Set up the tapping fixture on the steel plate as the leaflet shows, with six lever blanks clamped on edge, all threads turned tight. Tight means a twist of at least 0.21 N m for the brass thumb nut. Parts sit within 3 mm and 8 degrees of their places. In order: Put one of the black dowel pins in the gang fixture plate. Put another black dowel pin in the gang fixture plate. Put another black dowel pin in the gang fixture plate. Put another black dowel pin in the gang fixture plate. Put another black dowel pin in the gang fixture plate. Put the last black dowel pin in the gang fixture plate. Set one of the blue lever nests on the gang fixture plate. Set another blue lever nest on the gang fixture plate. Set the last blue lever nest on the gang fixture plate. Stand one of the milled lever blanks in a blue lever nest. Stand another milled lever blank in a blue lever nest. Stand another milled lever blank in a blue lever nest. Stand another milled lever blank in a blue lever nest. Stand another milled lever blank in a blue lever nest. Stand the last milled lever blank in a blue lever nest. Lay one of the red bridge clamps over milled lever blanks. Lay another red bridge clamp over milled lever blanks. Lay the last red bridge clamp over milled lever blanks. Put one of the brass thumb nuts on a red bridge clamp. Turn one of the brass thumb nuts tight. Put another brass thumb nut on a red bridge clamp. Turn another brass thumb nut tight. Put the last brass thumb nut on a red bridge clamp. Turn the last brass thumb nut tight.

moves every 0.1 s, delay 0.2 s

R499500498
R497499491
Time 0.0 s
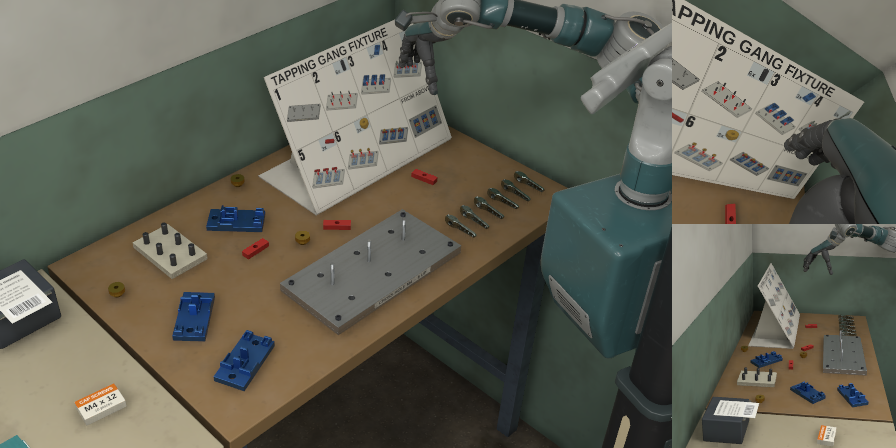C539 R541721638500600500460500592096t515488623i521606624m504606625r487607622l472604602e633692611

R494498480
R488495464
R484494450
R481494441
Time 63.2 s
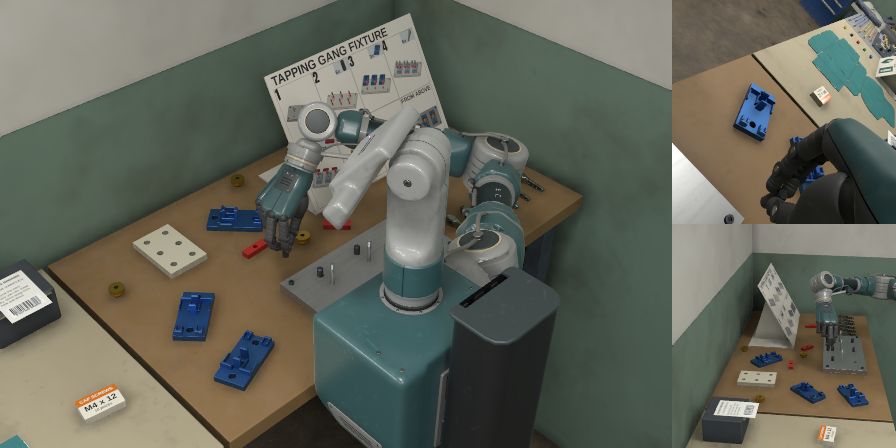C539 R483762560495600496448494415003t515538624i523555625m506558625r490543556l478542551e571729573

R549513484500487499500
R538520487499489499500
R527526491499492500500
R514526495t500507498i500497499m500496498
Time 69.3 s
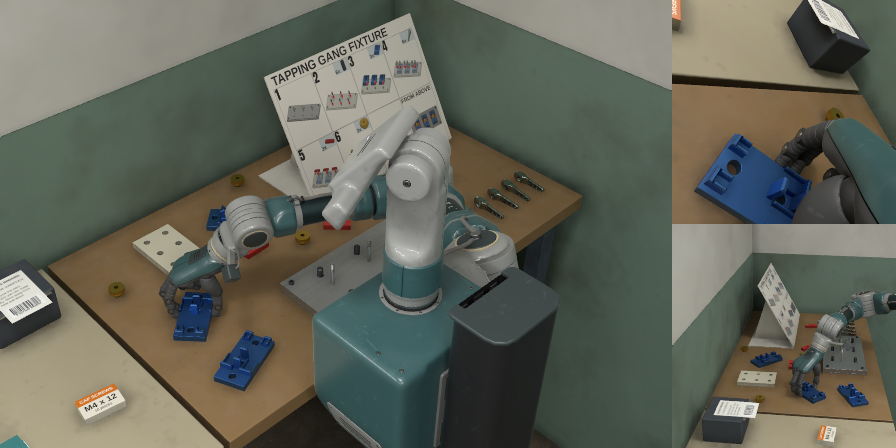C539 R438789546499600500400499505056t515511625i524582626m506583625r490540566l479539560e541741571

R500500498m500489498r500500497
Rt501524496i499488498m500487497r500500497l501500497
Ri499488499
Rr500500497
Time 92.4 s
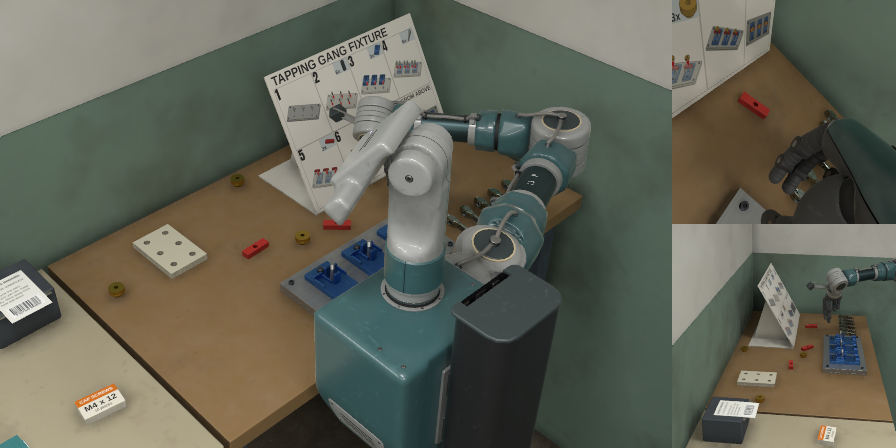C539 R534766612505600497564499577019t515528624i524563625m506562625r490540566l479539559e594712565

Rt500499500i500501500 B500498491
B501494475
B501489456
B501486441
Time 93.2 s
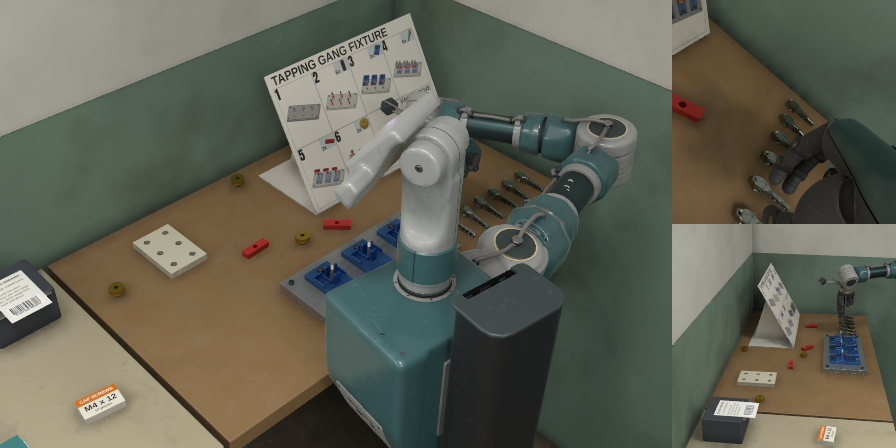C539 R563766614504600497575499566017t515531624i523562625m506562625r490540566l478539560e615712558

B501489453
B501493470
B500497487
hold
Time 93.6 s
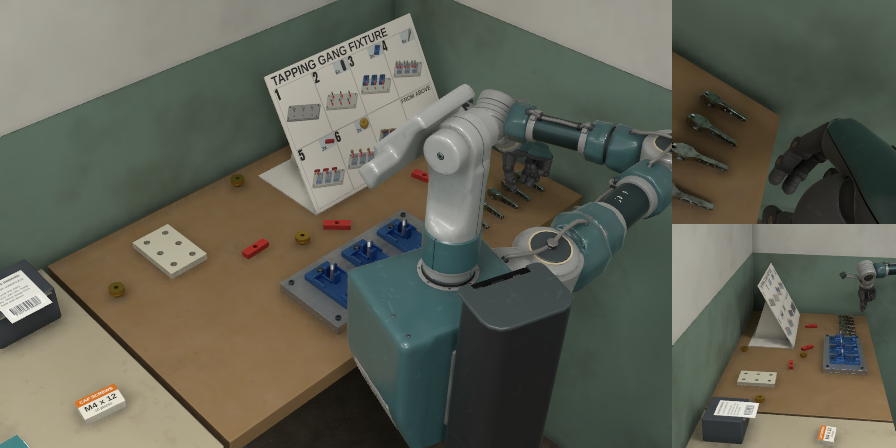C539 R595766611504600496585499552017t515531624i523562625m506562625r490540566l478539560e637712546

hold
hold
hold
R501500500
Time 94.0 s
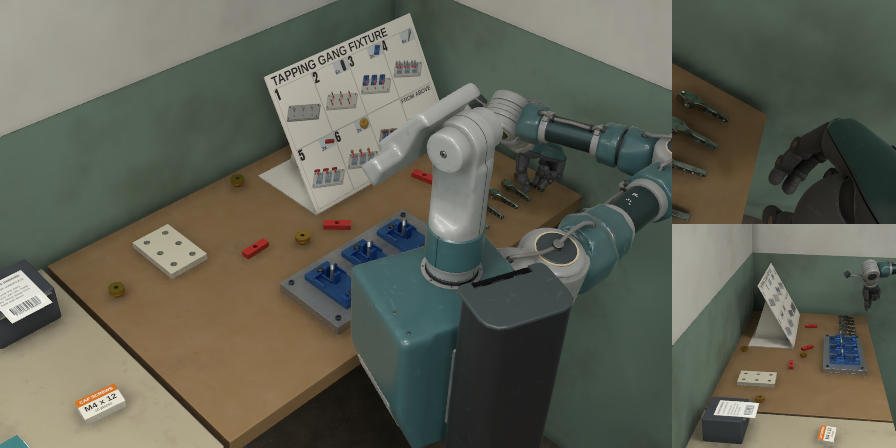C539 R599766610504600496586499550017t515531624i523562625m506562625r490540566l478539560e639712545

R502503508501498500500
R504506518501496500500
R508512531502493500500
R512515541503491500500
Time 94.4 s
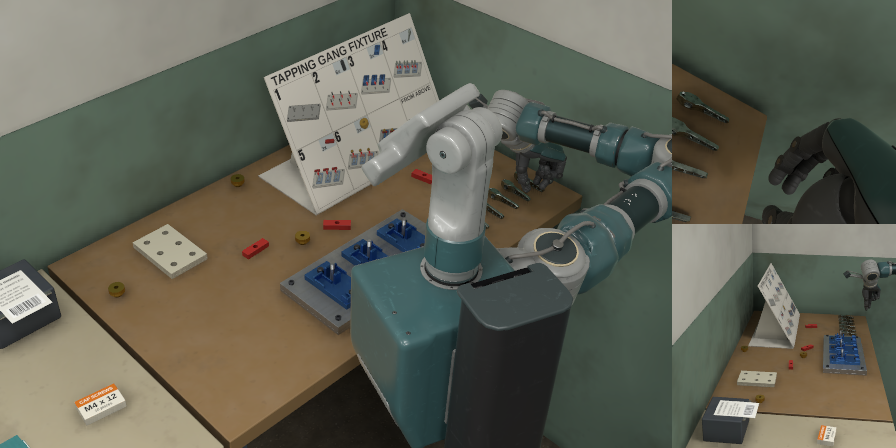C539 R600766611504600497586498551017t515531624i523562625m506562625r490540566l478539560e639712545

R514518546503490499500
R514518546504490499500
R512517542504491500500
R511516536503492500500
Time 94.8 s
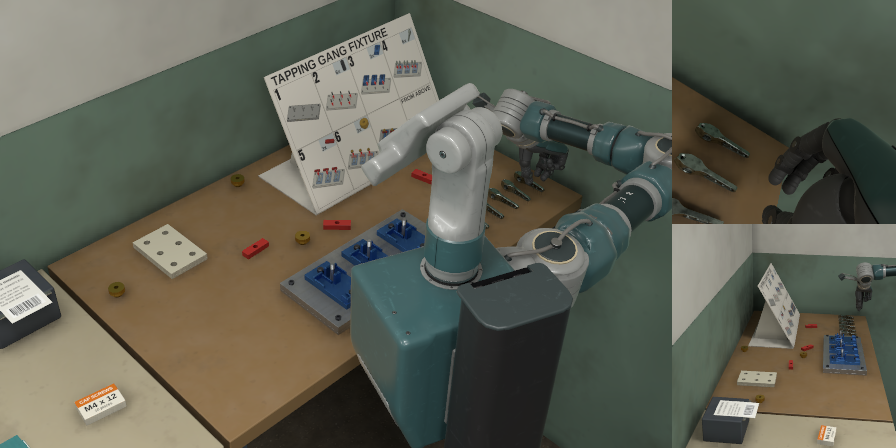C539 R604772627504600499580497560017t515531624i523562625m506562625r490540566l478539560e636714548

R507514524502494500500e491503509
R503513513e494502506
R501508504e498502503
R500503500501500500500e500502501
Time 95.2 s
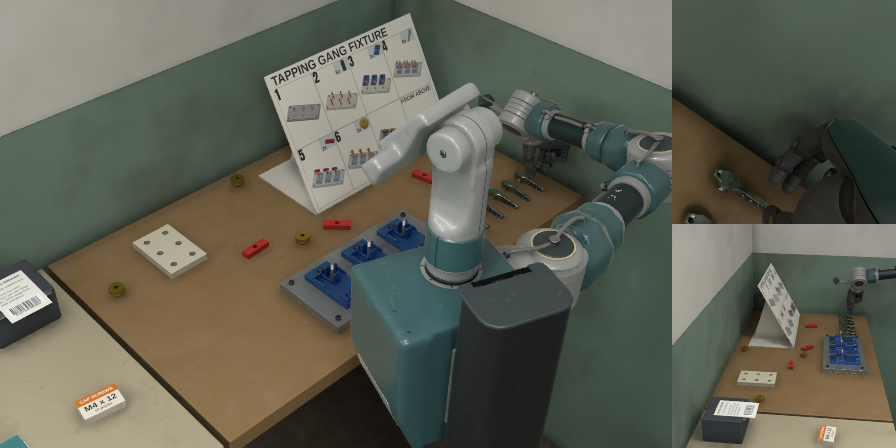C539 R609780642504600502573496569017t515531624i523562625m506562625r490540566l478539560e632716552

hold
hold
hold
hold
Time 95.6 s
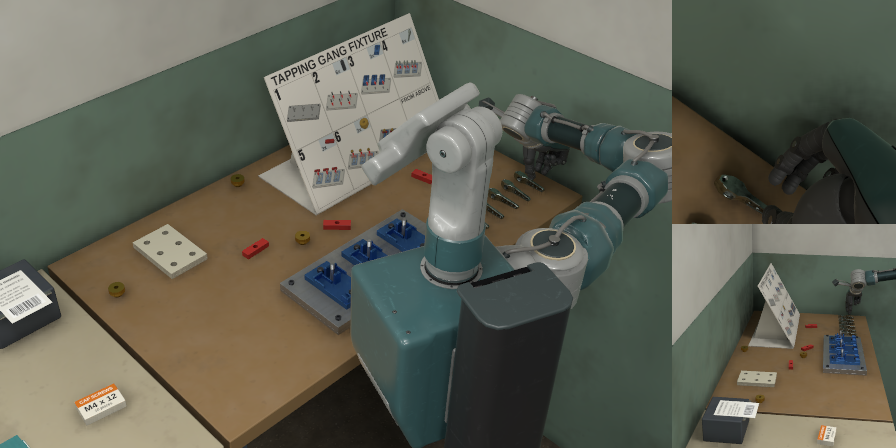C539 R609782643504600503572495569017t515531624i523562625m506562625r490540566l478539560e631716553

R499499499
R498499499
hold
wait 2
R499506499500499500500
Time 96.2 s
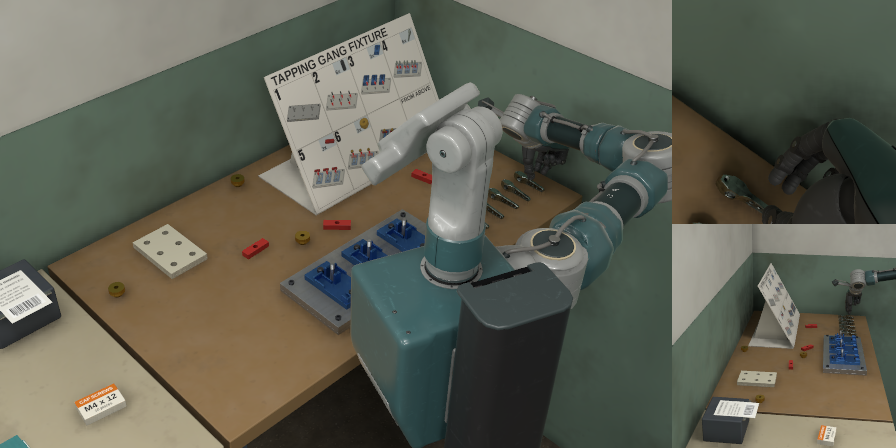C539 R609782643504600503572495569017t515531624i523562625m506562625r490540566l478539560e631716553

R499513499t500502500i500498500m500497500
R499517498t500504500i500496500m500495500
R499513498m500495500
R500508498t500504500i500496500m500495500
R500502499t500503500i500496500m500495500
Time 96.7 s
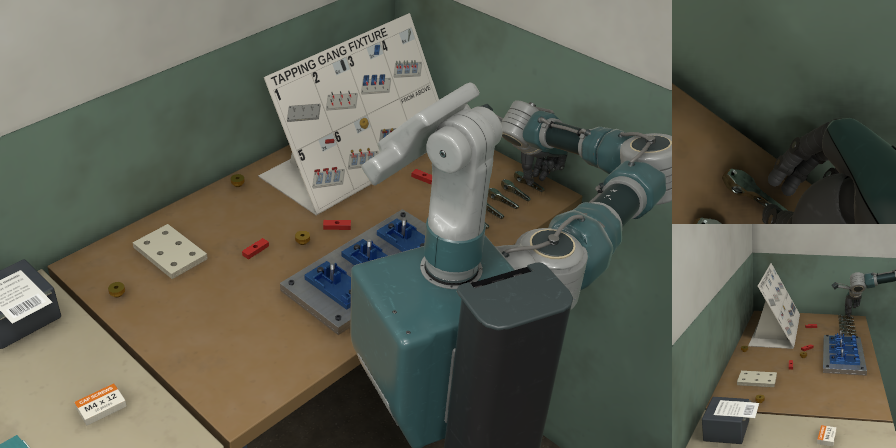C539 R608787643504600503571495570013t515532624i523561625m506560625r490540566l478539560e630717553

Rt499503500i500496500m500495500
Rt499503500i500496500m500495500
Rt500499500i500495500m500499500
Rt500504498i500499499m500498498
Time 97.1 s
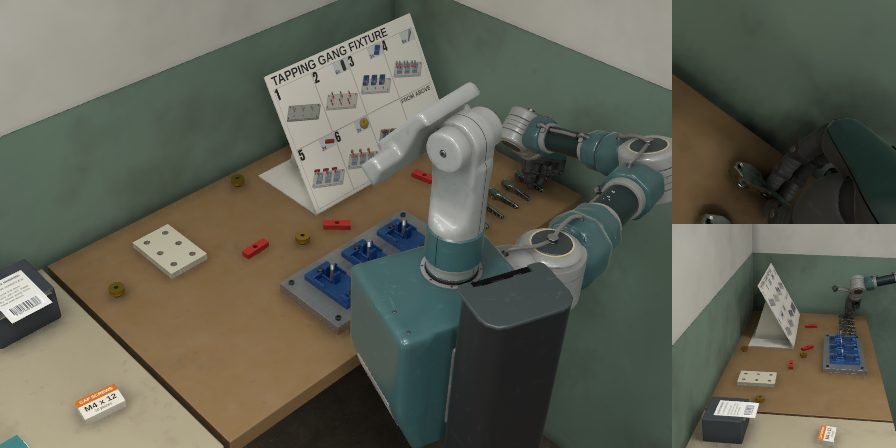C539 R608789643504600503571495570004t515536624i524556625m506554626r490540566l478539560e630718554

Rt501512496i499496498m499495497r500500498l501501498
Rt502520493i498494497m499491495r500500497
R500497499t502520493i498492497l501500497
R500487499t502518493m500491495r500500497l501500497
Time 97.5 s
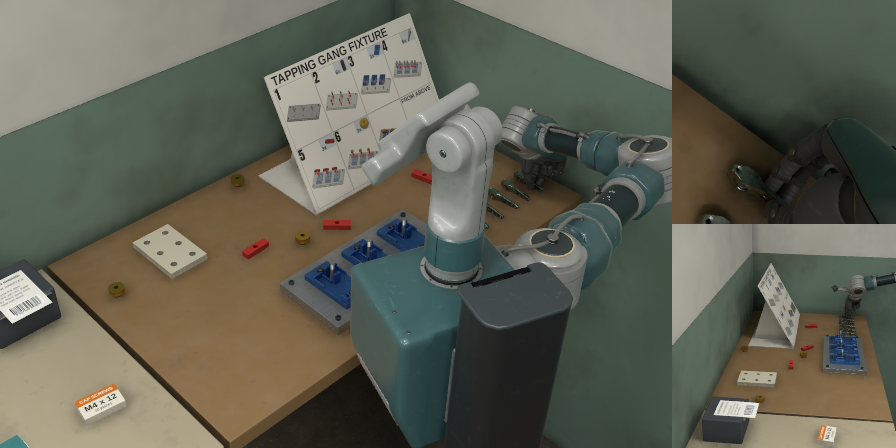C539 R608789643504600503571495570002t515536624i524554625m506553625r490540565l479539559e630718554

R500476498i498491496r500500497
R499464498m499490495l500500498
R498457497r500500497l500500498
R493455494e503485496
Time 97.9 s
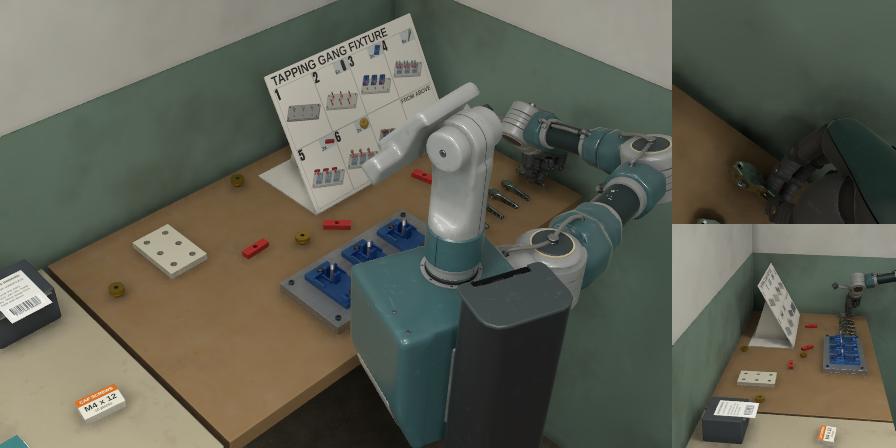C539 R609784643504600503572495570001t516538624i524554625m507553625r490540562l479540556e631717553

R487460488r500501497l500501498
R475469479
R465479470499500499500
R457488465r500501498l500501498
